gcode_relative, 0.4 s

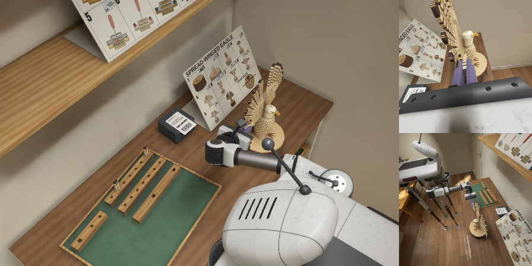R 491 -463 1140, 3 -92 -40, -100 -4 1, 6. Base. Camera 82 341 2209, 39 -50 -78, -80 -60 -1

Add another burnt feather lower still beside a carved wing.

G91 G1 X2.7 Y-1.0 Z0.0 A0.0 B0.0 C0.0 S0.0
